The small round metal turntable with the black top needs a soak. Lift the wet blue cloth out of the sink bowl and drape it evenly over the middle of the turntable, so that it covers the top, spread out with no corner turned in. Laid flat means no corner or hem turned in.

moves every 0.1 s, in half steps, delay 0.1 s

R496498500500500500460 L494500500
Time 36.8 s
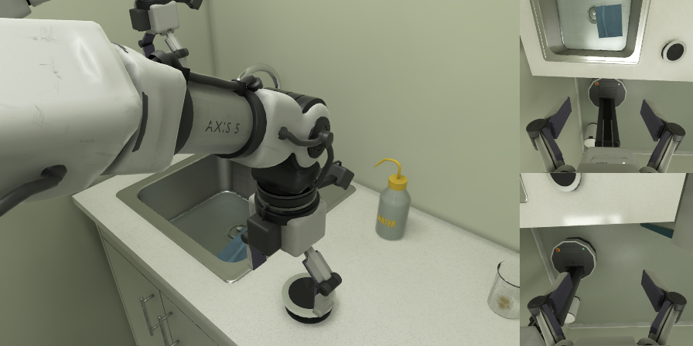C533 R500602337500600500570500429096e451517281 L446570451500600500570500429096e378534415

R495500507501500498460 L489500502500502500500
R495504519501500498460 L479500505500504500500
R493510542503498497467 L458498515500508500500
R490518569506498496500 L435498525501514498500
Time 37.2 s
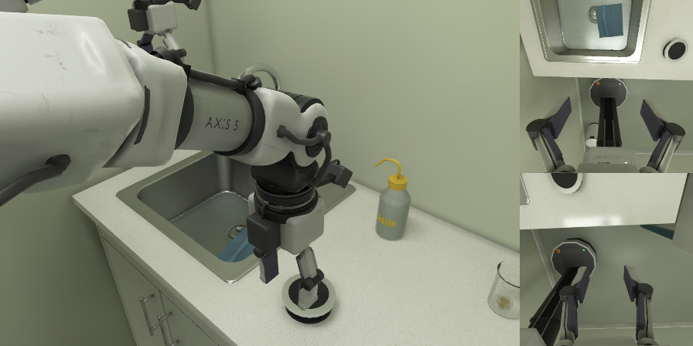C533 R499603340501600501571500429041e451516286 L443571452500600500569500427096e375531414

R485524593509498493500 L413498534501520498500
R484530607510496491500 L400498540500524500500
R486532614510496491500 L395498542500524500500
R487534617512496492500 L392498543500526500500
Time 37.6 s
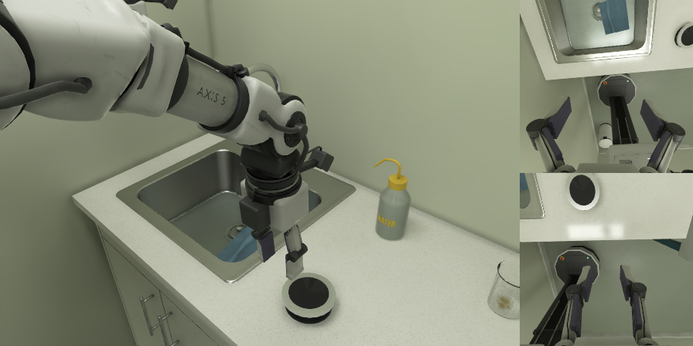C533 R497609360506600505572500431040e448513307 L426571460501600500557499418096e362518412

R487536617512496492500 L399498542500524500500
R488534615514496492500 L410498537501522503500
R488534615514496492500 L428498527501516503500
R487534617514496492500 L451498518501512503500
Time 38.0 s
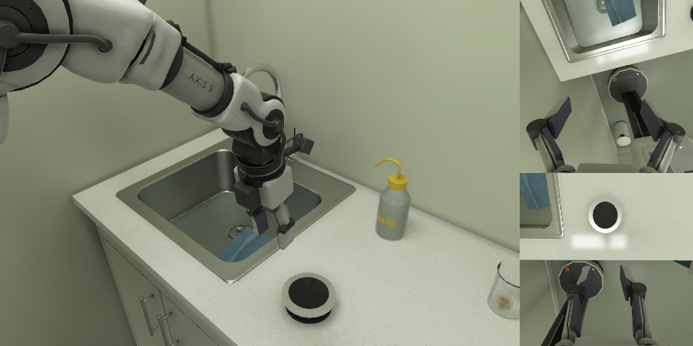C533 R495616382510599512574500432040e444516330 L409571467501600500544499410096e349510414

R488534615512496492500 L471498509
R488534615512496492500 L488498504
R488534615512496492500
R487534617514496490500
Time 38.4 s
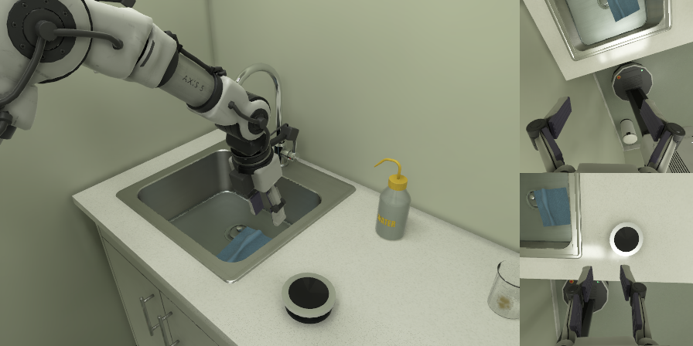C533 R493622405516597518575500434040e439524349 L406571469500600500542500409096e347509415

R487534617514496490500 L497498497500502500500
R486532614514496492500
R486532614512496492500
R488532615512496492500
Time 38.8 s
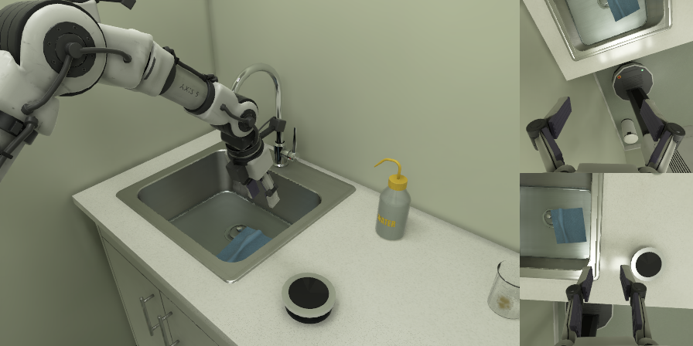C533 R491629427520595525577500436040e435535363 L405571469500600500541500409096e347509415

R489534617512496492500
R489534617512496492500
R488534615512496490500
R486532612514496490500
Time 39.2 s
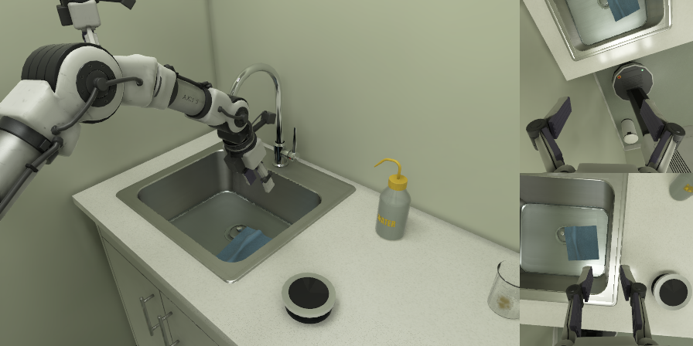C533 R489636450525592531578500438040e434551375 L405571469500600500541500409096e347509415

R488530607514496492500
R491528601512496492500
R492524580509496493500
R493516555
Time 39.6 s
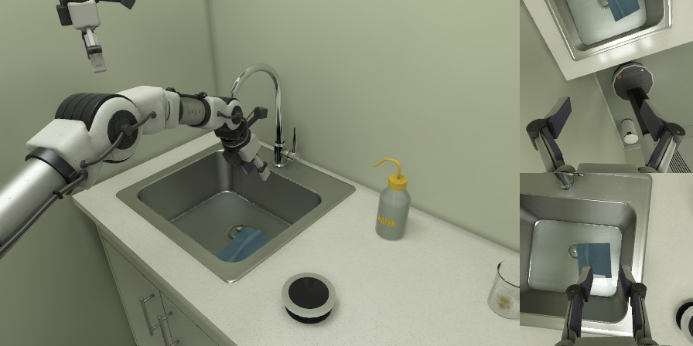C533 R487642470528588537580499440040e435571382 L405571469500600500541500409096e347509415

R497506526505498498500
R499500508
hold
hold
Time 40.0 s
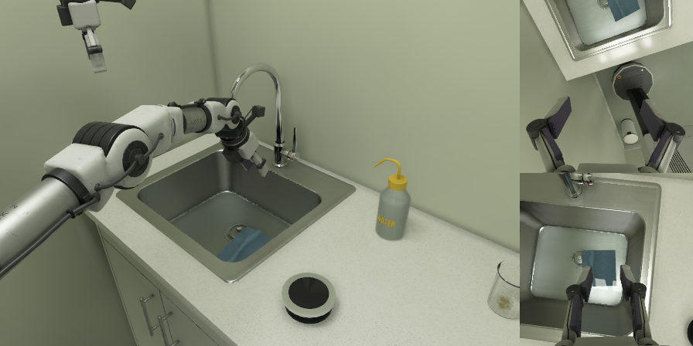C533 R487643474529588539580500440040e435579383 L405571469500600500541500409096e347509414

hold
hold
hold
hold
hold
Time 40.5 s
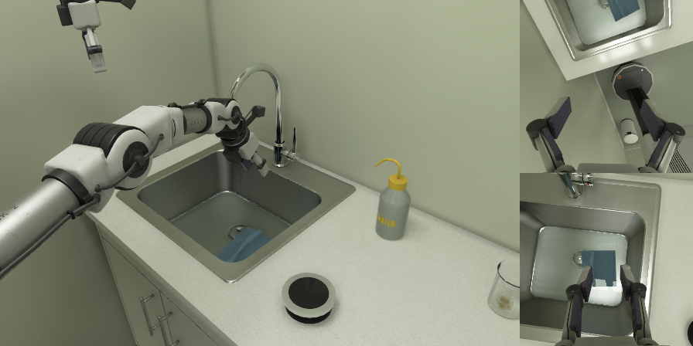C533 R487643474529587539580500441040e435579383 L405571469500600500541500409096e347509415

L498496495
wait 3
L500500496
R496506492e502520501 L500506496e506514507
R496516492e502530501 L500516496e506524507
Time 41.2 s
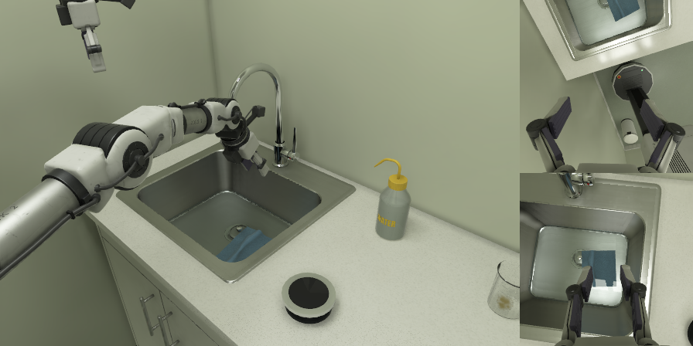C533 R487643474529587539580500440040e435579383 L405571469500600500541500409096e347510414

R498528495e502542501 L499528497e506536507
R498536495e502554501 L499538497e505544508
R498546495e502562501 L499546497e506550507
R498554495e504566501 L499554497e508554507
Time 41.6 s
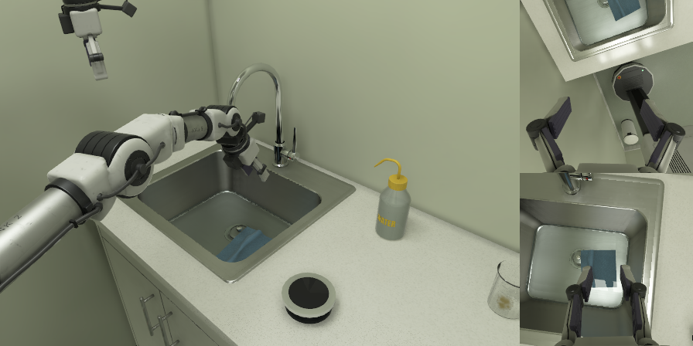C533 R487650474529587539580500440040e435586383 L405577469500600500541500409096e347516414

R498552495e504566501 L499554497e508552507
R498548493e502562501 L500548496e508552507
R498544493e502560501 L500544496e506552507
R498542493e502560501 L500542496e506552507
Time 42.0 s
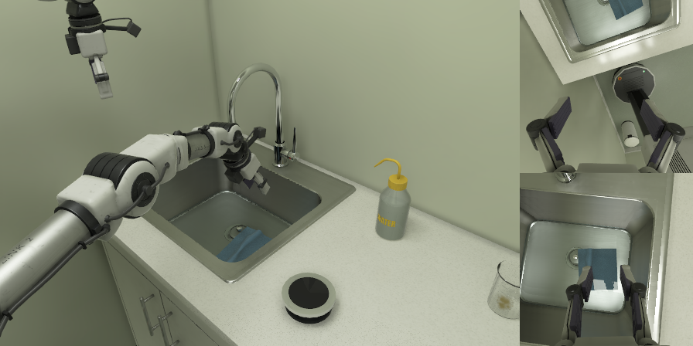C533 R487660474529587539580500440040e435596383 L405587469500600500541500409096e347525414

R498540495e502558501 L499542497e506552507
R498544495e502560501 L499544497e506552507
R498542495e502558501 L499542497e506550507
R496542494e502556501 L499542497e506550507
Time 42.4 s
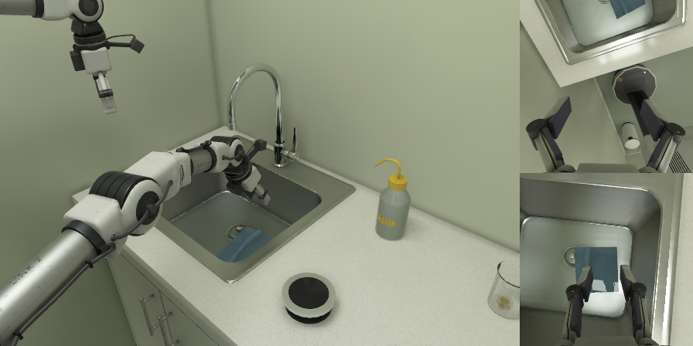C533 R487669474529587539580500440040e435605383 L405596469500600500541500409096e347534414

R498540495e502554501 L499540497e506550507
R498540495e502556501 L499540497e506550507
R498540495e502556501 L500540496e506550507
R498542493e502558501 L500544496e506550507
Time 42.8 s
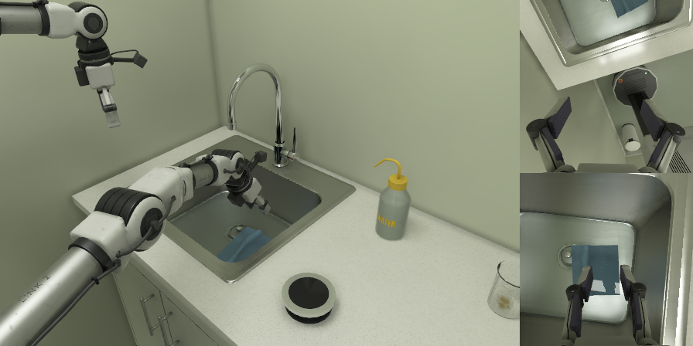C533 R487677474529587539580500441040e435613383 L405604469500600500541500409096e347542415

R498542495e502558501 L499544497e506550507
R498540495e502556501 L499540497e504548506
R498540495e502556501 L499540497e504548506
R498540495e502554501 L499540497e504548506
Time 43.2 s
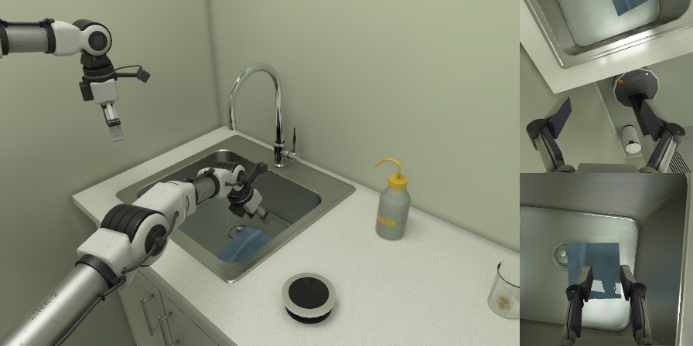C533 R487685474529587539580500440040e435622383 L405613469500600500541500409096e347551415

R498540495e502554501 L499540497e506548507
R498538495e502554501 L499540497e506548507
R498540495e502554501 L500542496e504550506
R498542495e502556501 L500542496e504550506
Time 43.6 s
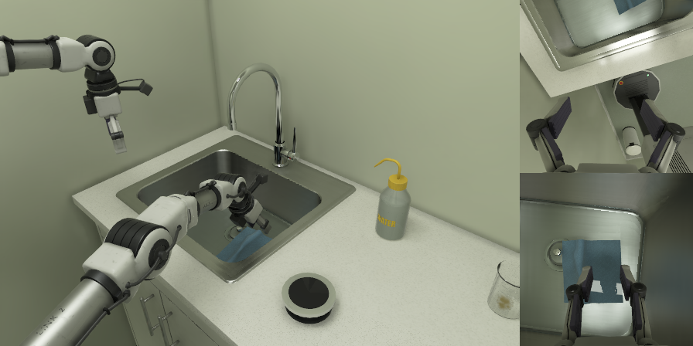C533 R487694474529587539580500440040e435630383 L405621469500600500541500409096e347559415

R498542495e502556501 L499542497e504550506
R498540495e502556501 L499540497e504550506
R498536495e502552501 L499536497e504550506
R498528495e502548501 L499530497e504548506
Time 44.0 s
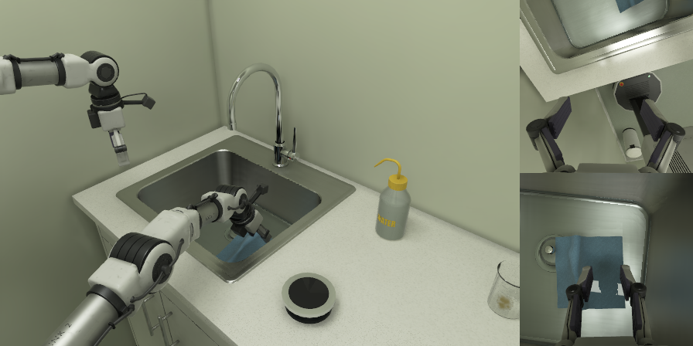C533 R487702474529587539580500440040e435638383 L405629469500600500541500409096e347568415

R498518495e502536501 L499518497e504536506
L499508497
hold
hold
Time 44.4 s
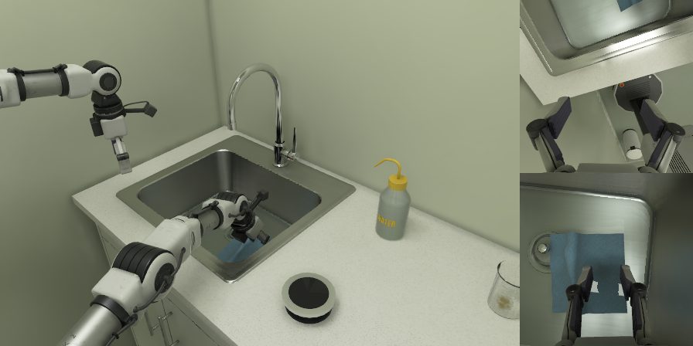C533 R487705474529587539580500441040e435641383 L405633469500600500541500409096e347571415

hold
hold
R498510493
R498524493
R500546494
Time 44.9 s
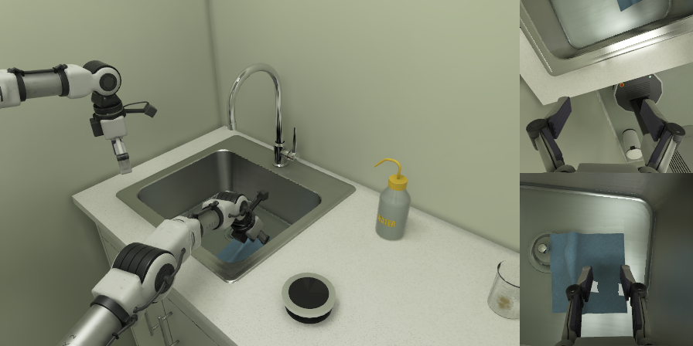C533 R487707474529587539580500441040e435642383 L405633469500600500541500409096e347571415

R500560494
R501558492
R499540491503500499500
R498520493
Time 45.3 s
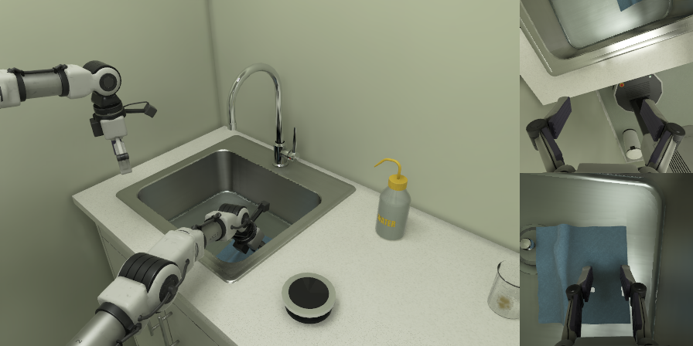C533 R487717473529587539580500440040e436650384 L405633469500600500541500409096e347571415

hold
hold
hold
hold
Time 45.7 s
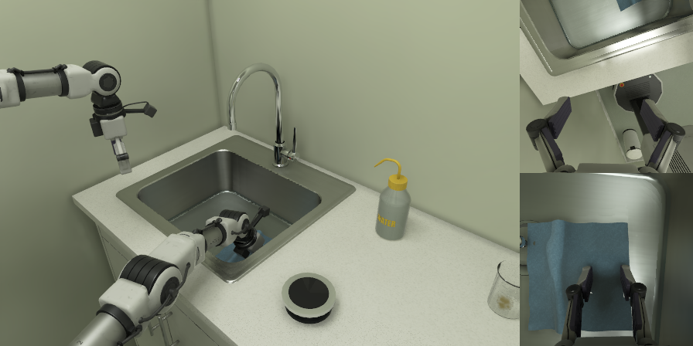C533 R487719473529587540580500441040e436650384 L405633469500600500541500409096e347571415

hold
hold
hold
R498502495
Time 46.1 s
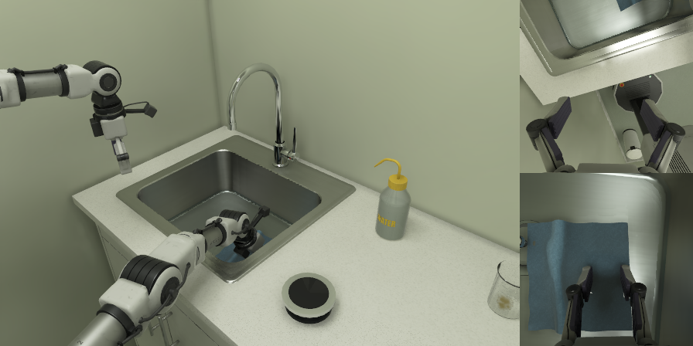C533 R487719473529587540580500440040e436650384 L405633469500600500541500409096e347571415

R498508495
R498512495
R498510495
R498498495
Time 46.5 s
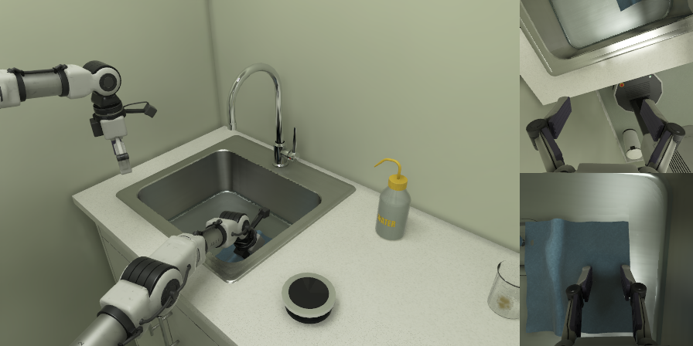C533 R487720473530587540580500441040e436652384 L405633468500600500541500409096e347571415

hold
hold
hold
hold
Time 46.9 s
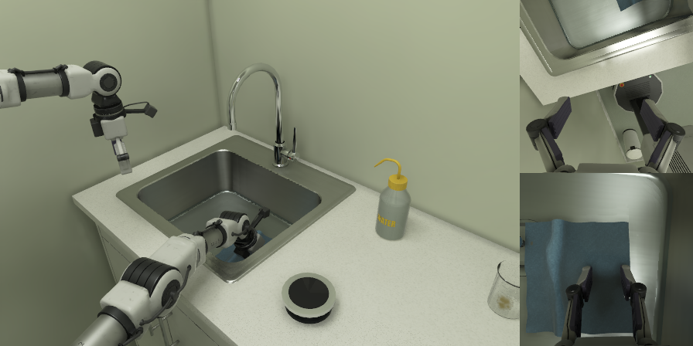C533 R487720473529587540580500440040e436651384 L405633469500600500541500409096e347572415

hold
R498500495
R498502495
hold
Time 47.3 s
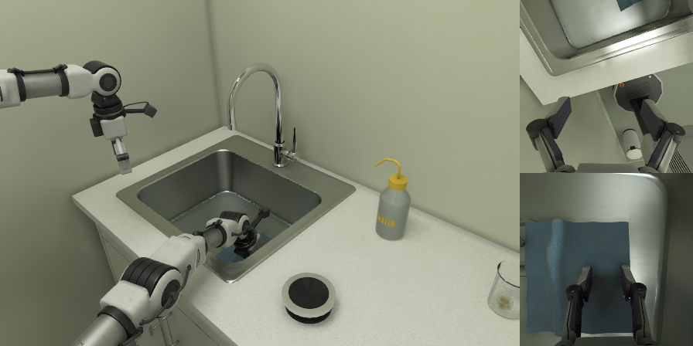C533 R487720473529587540580500441040e436652384 L405633469500600500541500409096e347571415

hold
hold
R496502492500500500490
R496502492500500500490
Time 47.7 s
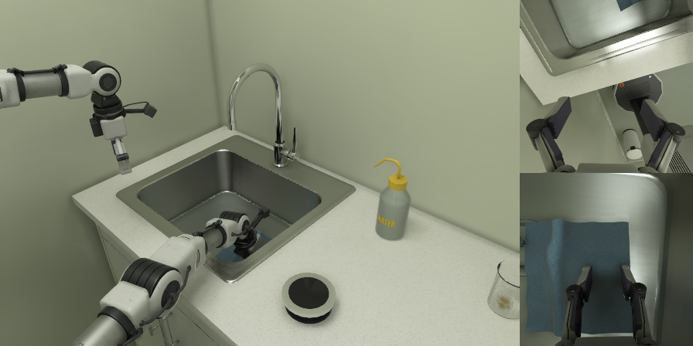C533 R487720473530587540580500441040e436652384 L405633468500600500541500409096e347572415

R498502495500500500490
R498502495499500502490
R498502495499500502490
R498504493500500500490
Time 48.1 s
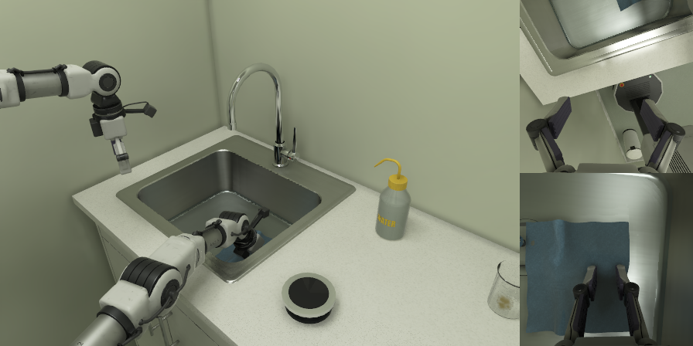C533 R487720473529587540580500441020e436652384 L405633468500600500541500409096e347572415

R498504493500500500490
R498502495500500500494
R498502495500500500495
hold
